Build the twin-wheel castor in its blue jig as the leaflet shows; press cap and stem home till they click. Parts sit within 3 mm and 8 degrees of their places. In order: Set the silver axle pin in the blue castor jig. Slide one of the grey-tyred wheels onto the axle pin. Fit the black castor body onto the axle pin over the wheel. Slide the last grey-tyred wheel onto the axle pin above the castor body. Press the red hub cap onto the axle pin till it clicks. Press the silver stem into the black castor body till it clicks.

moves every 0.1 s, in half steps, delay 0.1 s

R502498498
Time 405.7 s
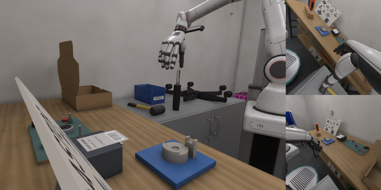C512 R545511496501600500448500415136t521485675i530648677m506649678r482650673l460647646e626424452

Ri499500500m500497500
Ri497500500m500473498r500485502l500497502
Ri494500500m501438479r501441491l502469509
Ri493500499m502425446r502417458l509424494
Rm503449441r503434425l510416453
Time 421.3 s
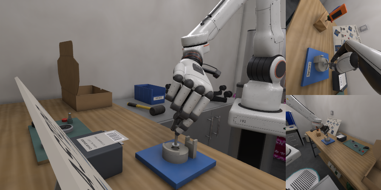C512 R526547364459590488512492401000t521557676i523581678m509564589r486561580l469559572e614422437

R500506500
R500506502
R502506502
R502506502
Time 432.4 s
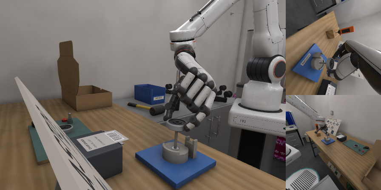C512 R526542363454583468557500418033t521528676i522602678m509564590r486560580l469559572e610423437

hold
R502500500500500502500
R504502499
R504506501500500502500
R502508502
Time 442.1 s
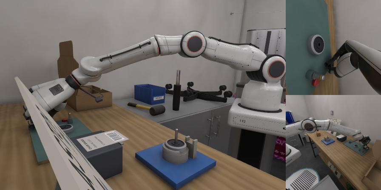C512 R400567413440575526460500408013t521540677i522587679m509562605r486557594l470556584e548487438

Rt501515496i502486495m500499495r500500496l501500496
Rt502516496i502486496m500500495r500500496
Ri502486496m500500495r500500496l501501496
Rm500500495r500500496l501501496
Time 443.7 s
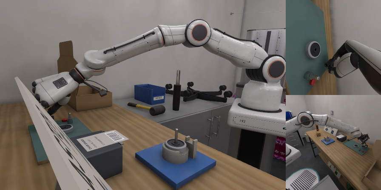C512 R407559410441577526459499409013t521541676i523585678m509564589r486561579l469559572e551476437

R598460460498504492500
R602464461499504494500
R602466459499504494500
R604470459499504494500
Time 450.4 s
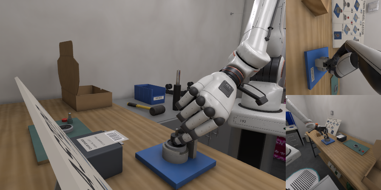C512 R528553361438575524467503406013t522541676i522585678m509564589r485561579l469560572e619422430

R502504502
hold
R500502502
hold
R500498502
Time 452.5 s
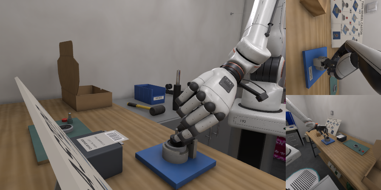C512 R527549361438575524467503406029t522530677i522599679m509563593r485559583l469558576e622421433

R448442525495502497500t500489500r501498505l501499506
R423454536t500496500m500499506r500498504l501499505
R406468541497504496500t500501500r500500503
R401480544497504496500m500500501r500501502l500500501
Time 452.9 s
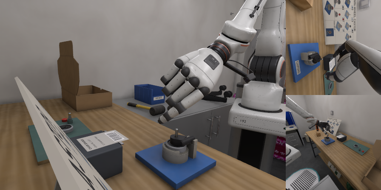C512 R517537366439576522467501406053t522515677i522616679m509562604r486556591l470556583e624420438

R399490546499502496500r500501502
R396494549499502496500
R395498547499500496500
R397498545497498496500
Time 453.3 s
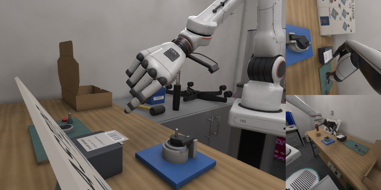C512 R495535375443579523465502406051t521516677i522616678m509562605r486557593l469556584e614422435

R397502545497496496500
R397504545498496498500
R397510545498494500500
R399514544498492500500
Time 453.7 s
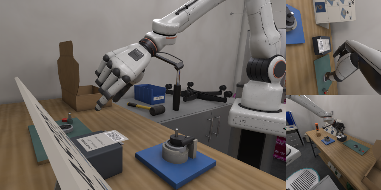C512 R472537385446582520467502406051t521516677i522616678m509562605r486557593l469556584e598428434

R403518544498492500500
R403524544498490500500
R403534544498488502500
R409544543498486502500
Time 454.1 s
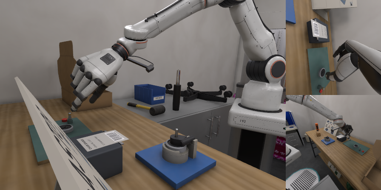C512 R450541395446583516473501404051t521516677i522616678m509562605r486557593l469556584e580438436

R425552535498486502500
R442556528498486500500
R466550515498490500500
R487534505498494502500
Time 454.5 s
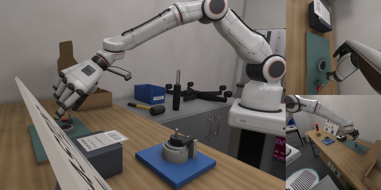C512 R433553402446583510484501401051t521516677i522616678m509562605r486557593l469556584e564454439

R498518500
R502508500
hold
hold
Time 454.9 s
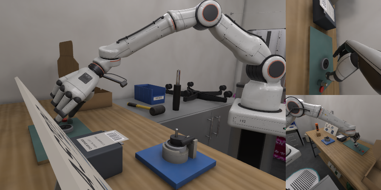C512 R431558403445583508486500401051t521516677i522616678m509562605r486557593l469556584e561458440

hold
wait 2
R504496499
R506496499
hold
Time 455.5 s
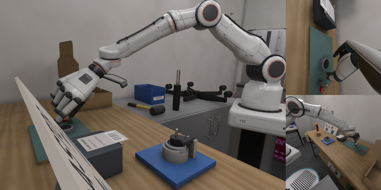C512 R431558403445583508486500401051t521516677i522616678m509562605r486557593l469556584e561458440

hold
hold
R502500502t500505500i500495500
R503504504
R503516505t500505500i500495500
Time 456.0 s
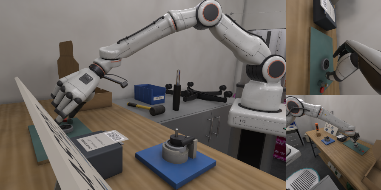C512 R431559403445583508486500401047t522519677i522613679m509562605r486557593l469556584e561458440

R503526505500502500500t500504500i500495500
R503530504t500504500i500494500
R502524502t500504500i500494499
R502514500t500504500i500493499
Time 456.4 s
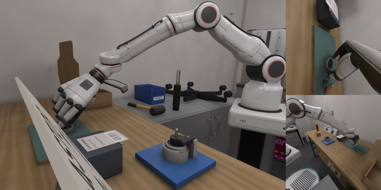C512 R432565404445583508485500401039t522524677i522607679m509562605r486557593l469556584e559460440

R502506500t500504500
Rt500505500i500501500
Rt500503500i500499500
Rt500507499i500493499m500500497r500501497l501500498
Rt501510498i501487498m500500495r500500496l501501496
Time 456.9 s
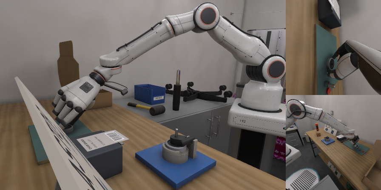C512 R431566404445583508485500401034t521528677i522604678m509562605r486557593l469556584e559461440

Rt501511498r500500496
Rt501512498i501487498m500500495r500500496l501501496
Rm500500496r500500496l501501497
Rm500500496r500501496l500501497
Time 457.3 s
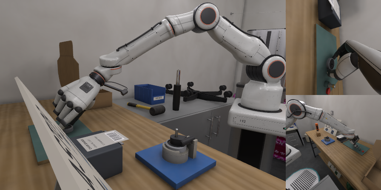C512 R431566404445583508485500401032t521529676i521602678m509562598r486557587l470557579e559461440

Rm500500496r499501496l500501497
Rm500500496r499501496l500501497
Rm500500496r500501496l500501497
R502496502m500501496l500501497
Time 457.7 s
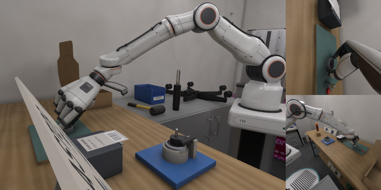C512 R432566404445583508485500401032t521529676i521602678m509562593r486558582l469559575e559461440

R504492501500498502500r500502498
R508478500m500502498r499502499
R516462497500496502500
R533444489500492502500r499502499
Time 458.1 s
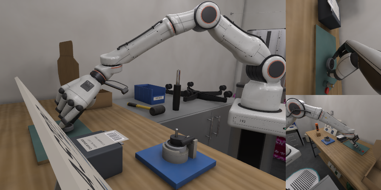C512 R432564404444583508487500401033t522529676i521602678m509564589r486560580l469560573e559460440

R549436482500488502500
R568436472502484502500
R581444468502482500500
R589452464502480498500
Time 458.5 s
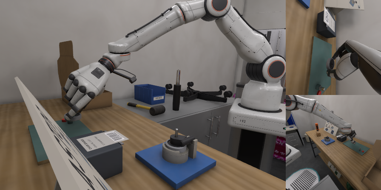C512 R444551399442581503497501400033t522529676i521602678m509564589r485561579l469560572e568449440

R593456463502480498500
R597462463502480498500
R597464463502480498500
R597468463502478498500
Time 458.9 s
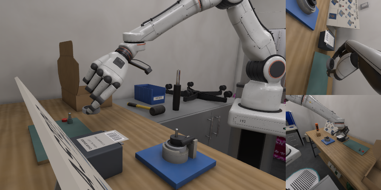C512 R463542391442581495511502401033t522529676i521602678m509564589r485561579l469560572e581437439

R596472461502478498500
R598476460502478498500
R600476460500476498500
R596480461500476498500
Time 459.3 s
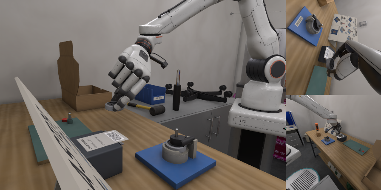C512 R484536382443581487526503404033t522529676i521602678m509564589r485561579l469560572e595429439

R598484460500476500500
R598490460500476498500
R598494460500474498500
R596504461499474496500
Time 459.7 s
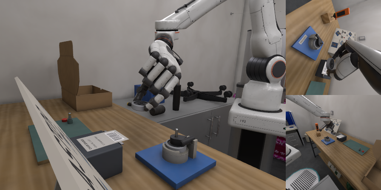C512 R505533373445580477543503410033t522529676i521602678m509564589r485561579l469560572e607424439

R591514464499474496500
R573528469499478494500
R557538477500482492500
R534538485500488492500t499512498i502487498
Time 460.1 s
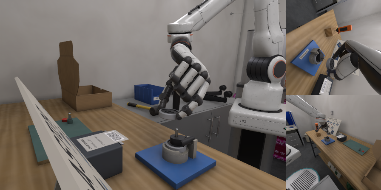C512 R523537365451581468557502418033t522529676i521602678m509564589r485561579l469560572e613422439

R517530495
R506516499500496498500
R502506502
hold
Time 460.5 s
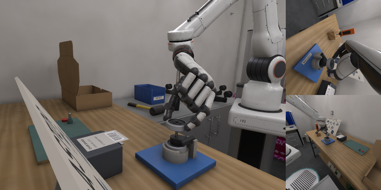C512 R526542364455583466561501421033t520529676i522602678m509564589r485561579l469560572e609423437

R500500502
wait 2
R500498500
hold
Rt501512498
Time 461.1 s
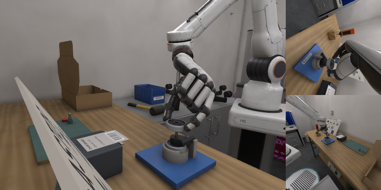C512 R526542364455583466561500421033t520529676i522602678m509564589r485561579l469560572e609424437

R500500502
hold
hold
R500498500
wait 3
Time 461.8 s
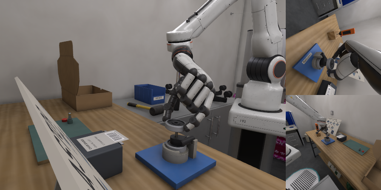C512 R526543364455583466561500421033t520529676i522602678m509564589r485561579l469560572e608424437

Rt502512498
hold
hold
R502498500
R504498499498500498500
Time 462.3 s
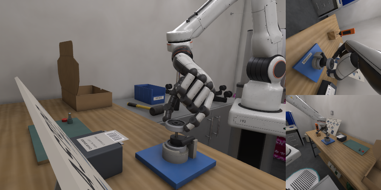C512 R526543364455583466561500421033t522529676i522602678m509564589r485561579l469560572e608424437

R505498497
R504502497
R504504497
R502508500
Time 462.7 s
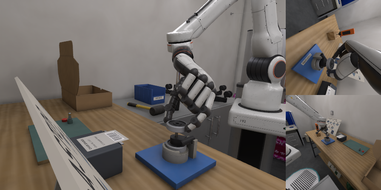C512 R527543363456583465561499421033t522529676i522602678m509564589r485561579l469560572e608424437

R502508502
R500510502
R500508502
R502508500
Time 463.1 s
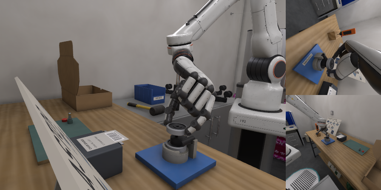C512 R527545363456583465561499421033t522529676i522602678m509564589r485561579l469560572e607424437

R502508500
R502510502
R500508502
R500508502
